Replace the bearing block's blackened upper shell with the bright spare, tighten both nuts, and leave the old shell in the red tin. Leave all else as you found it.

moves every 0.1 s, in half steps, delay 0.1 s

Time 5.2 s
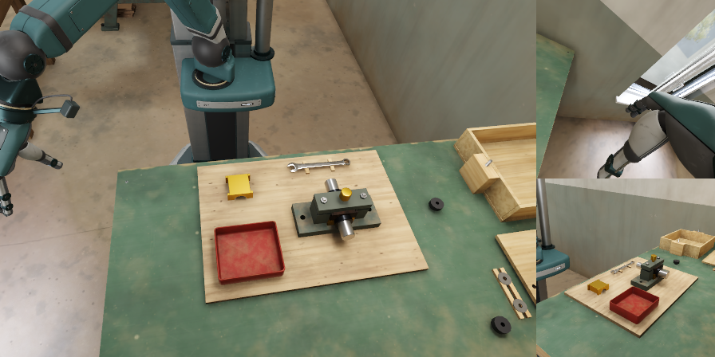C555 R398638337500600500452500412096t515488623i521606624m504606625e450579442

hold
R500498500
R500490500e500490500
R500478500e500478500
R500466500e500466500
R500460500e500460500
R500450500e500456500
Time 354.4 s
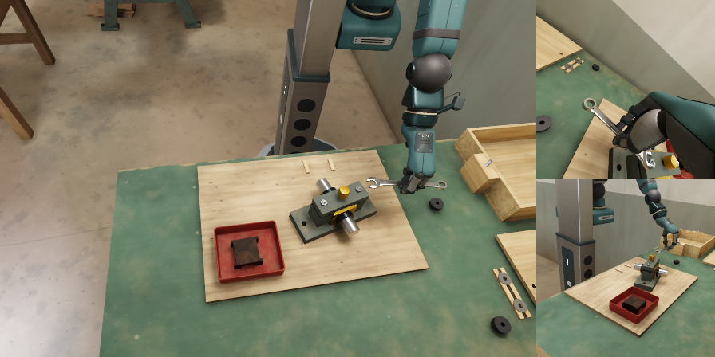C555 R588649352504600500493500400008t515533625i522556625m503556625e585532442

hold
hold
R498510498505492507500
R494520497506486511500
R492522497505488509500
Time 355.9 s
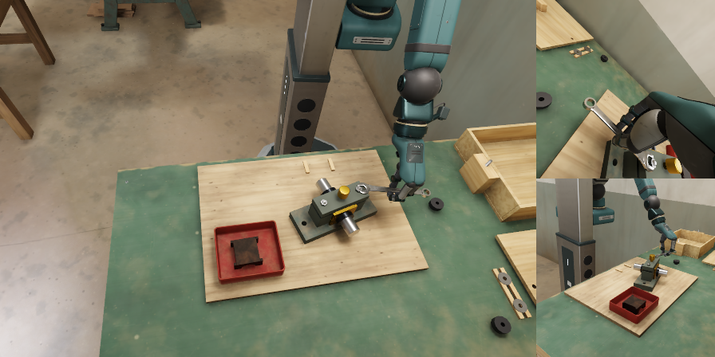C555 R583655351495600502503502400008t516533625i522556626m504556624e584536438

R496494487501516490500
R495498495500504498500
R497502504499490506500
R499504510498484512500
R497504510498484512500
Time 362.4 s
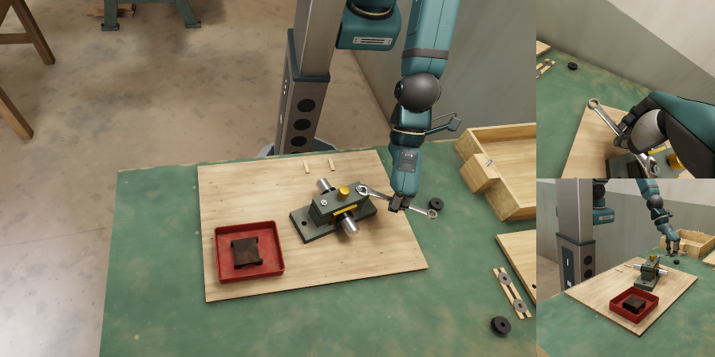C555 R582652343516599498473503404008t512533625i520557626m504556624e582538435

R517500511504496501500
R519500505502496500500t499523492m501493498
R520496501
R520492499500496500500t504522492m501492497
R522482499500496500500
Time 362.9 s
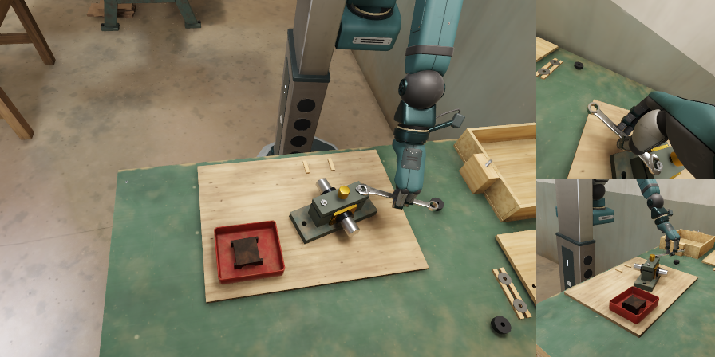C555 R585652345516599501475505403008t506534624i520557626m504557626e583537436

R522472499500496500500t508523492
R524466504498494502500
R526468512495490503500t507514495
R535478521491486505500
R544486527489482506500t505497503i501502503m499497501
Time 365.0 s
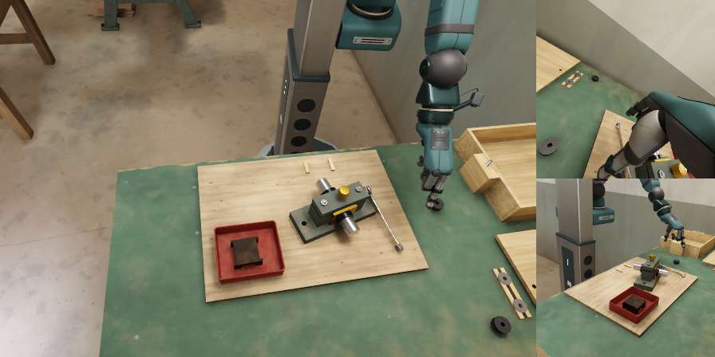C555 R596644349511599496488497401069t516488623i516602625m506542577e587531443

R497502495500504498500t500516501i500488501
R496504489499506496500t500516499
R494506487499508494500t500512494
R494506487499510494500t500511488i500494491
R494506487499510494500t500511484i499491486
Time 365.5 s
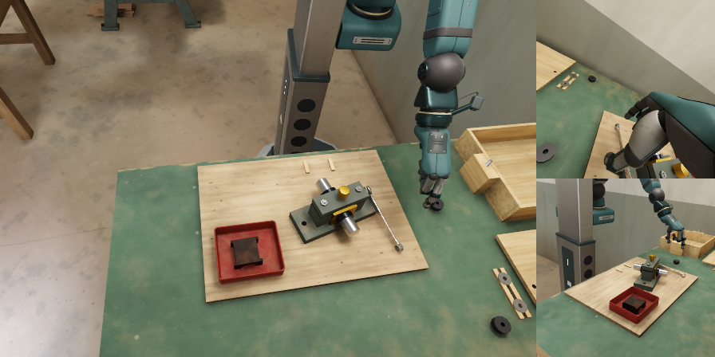C555 R595645347514599495483497401046t515506621i516590626m506544575e587532442

R494506485499510494500t501512488i500489483
R494506485499510494500t501513493i501491489
R494506487499510494500i502490494
R494506487499510494500t500505499i501490498
R492506485499510494500t500500499i501494499
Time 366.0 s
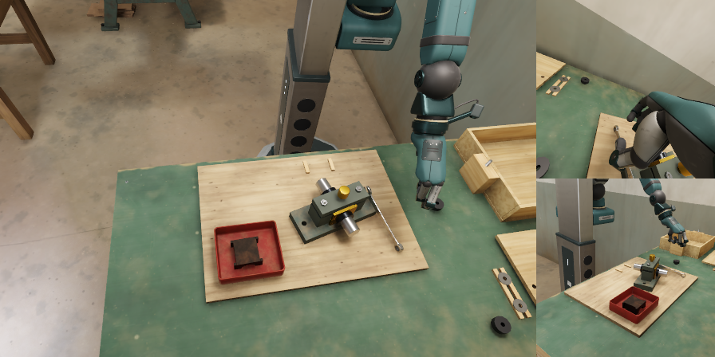C555 R594646344520598493475498403020t517524607i517573608m506544575e586534439

R492506485497510493500i500496500
R494508487497510493500t500499500i500498500
R494510487499510494500t500503500
R494510487499510494500t501502500i500499500
R494512487499510494500t500502499i500497499m500500499
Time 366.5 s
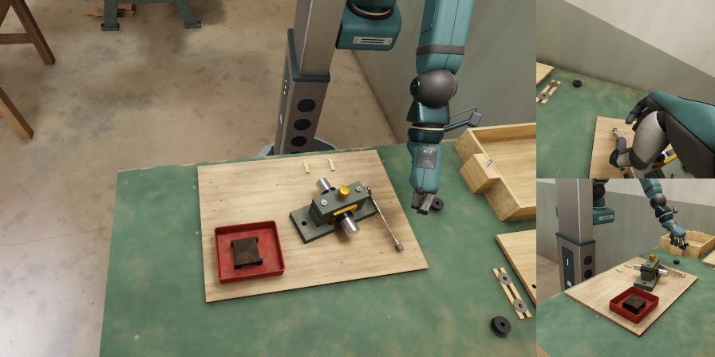C555 R592648340525596490466499406016t516524606i517567608m506544575e586537436

R494514487499510494500t501502500i500499500m500500499
R494514487499508494500t500502500i500498500
R494514487499508494500i500501501m500500501
R494516487499508494500i500501500m500500501
R494516487499508494500
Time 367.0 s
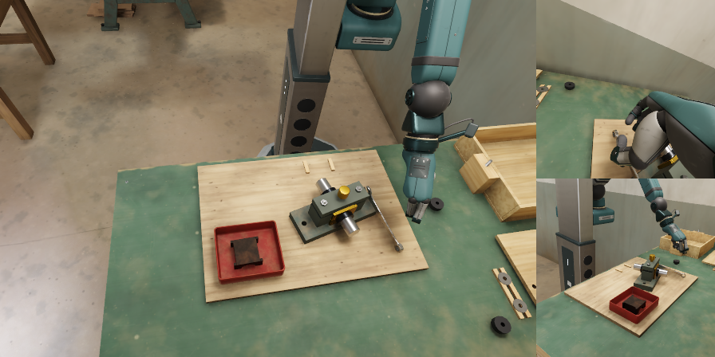C555 R591652336530595487459500409013t517527606i517566608m506544574e585540433

R494516487497510493500
R494518489497508493500
R494518489499508494500
R494520489499508494500
R494522487499508494500
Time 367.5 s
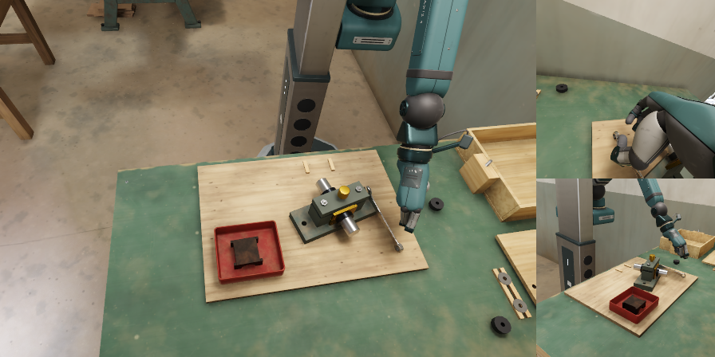C555 R590656333534593483452502412013t517527606i517567607m506544574e584544429

R494522487499508494500
R494522487499508494500
R496522489499508494500
R496522489499508494500
R494520489497508493500
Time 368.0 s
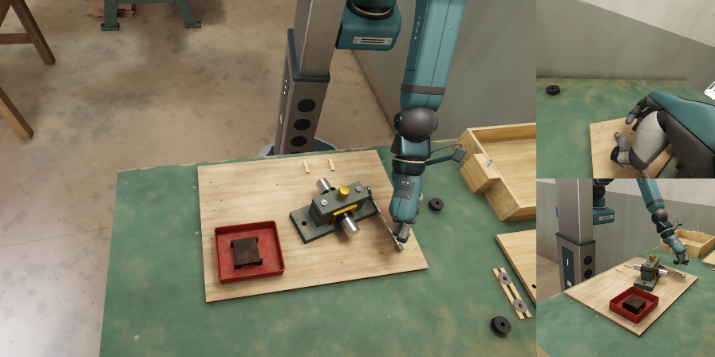C555 R589662330538590480446504416013t517527606i517567607m506544574e584549425

R494522489497508493500
R494522489499508494500
R496524489499508494500
R496522487499508494500
R496522489499506496500
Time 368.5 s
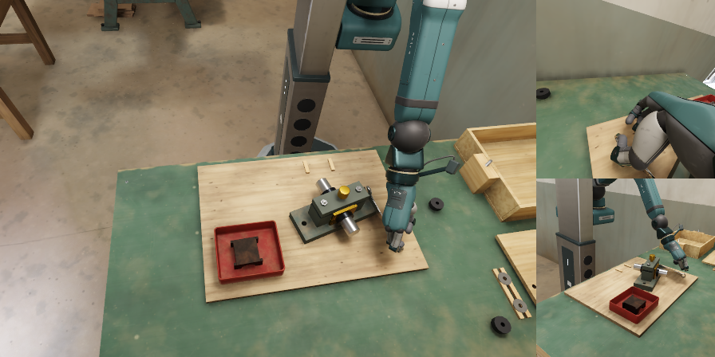C555 R588668326541588476441506420013t517527606i517567607m506544574e583554422

R496518489499506496500
R497512495
hold
hold
hold
R505504497
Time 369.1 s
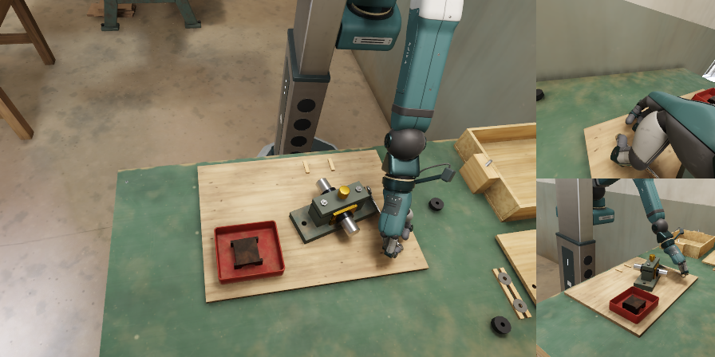C555 R587671325543587474438507422013t517527606i517567607m506544574e582558420

R511508494500498500500
R513512492
R509514493
R499514494
R489510494
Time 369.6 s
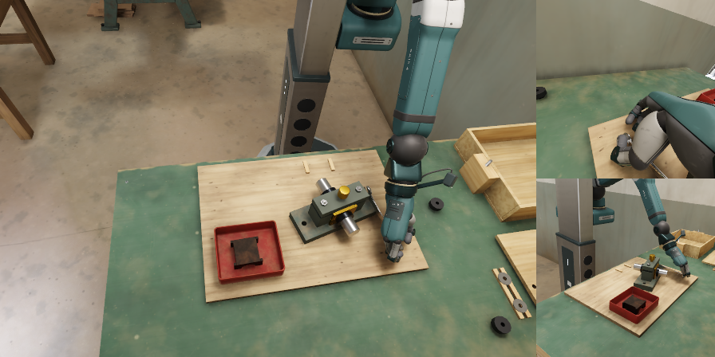C555 R589674323543587475439507421013t517527606i517567607m506544574e583560418

R483506493500502500500
R483502493500504500500
R483500493
R483500493500502500500
R488500496500502500500
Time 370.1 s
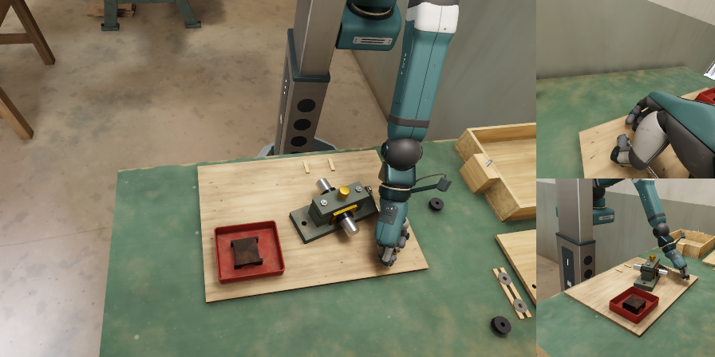C555 R585675321542587474437507422013t517527606i517567607m506544574e582562417

hold
hold
hold
hold
R498500502498498502500
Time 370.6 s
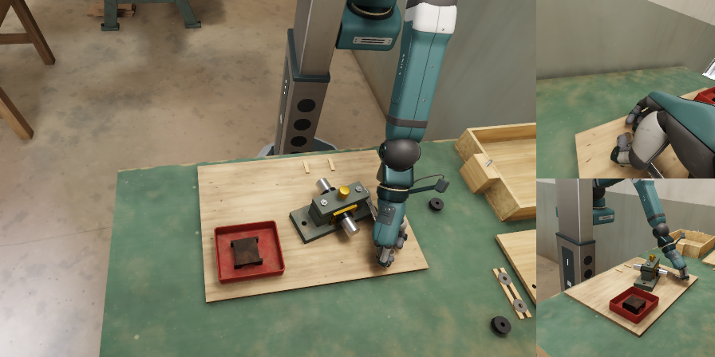C555 R584675321542587474437507423013t517527606i517567607m506544574e581563417

R499500506497496504500
R499502508497496504500
R499500506497496504500
R497502506497496504500
R499502506497496506500
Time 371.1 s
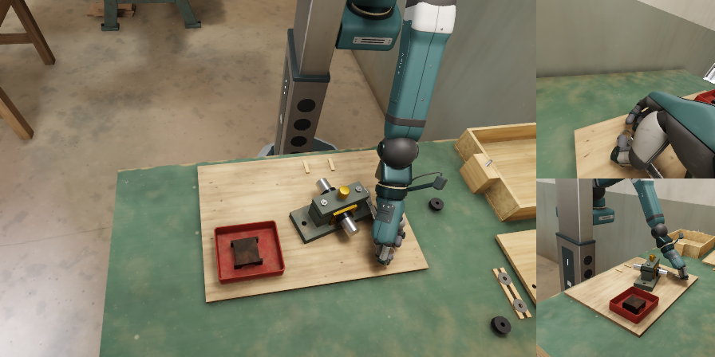C555 R584675322540587473439504421013t517527606i517567607m506544574e581562418

R499504506497496504500
R499508506497496504500
R499514504
R500518502
R500514500
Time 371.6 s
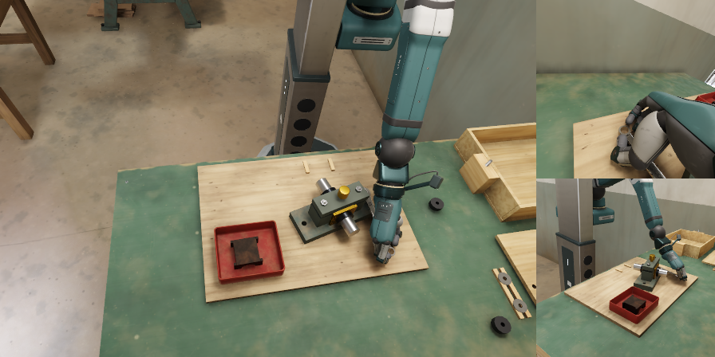C555 R583677323539588472441500419013t517527606i517567607m506544574e581563417

hold
hold
hold
Rt501505500i501495500
hold
Ri500495500
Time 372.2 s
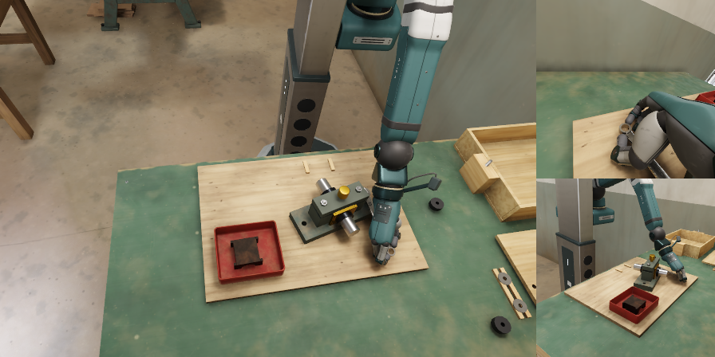C555 R583679323539588473441501419011t517529606i518565608m506544574e581564417

Rt500499499i500499499
Rt500502498i500497498m500500498
Rt500505497i501495497m500500497
Ri501495498m500500497
Rt500506498i501494498m500500497
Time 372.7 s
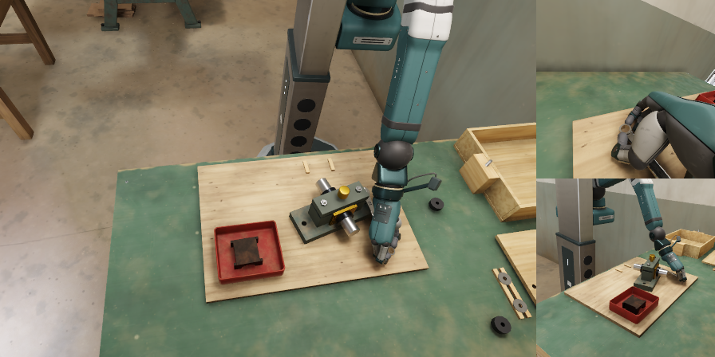C555 R583679323539588473441501419008t518531605i518563607m506544572e581564417

Ri501493498m500500497
Rt500506498m500500497
Rm500500497
Rm500500497
hold
Rm500500497
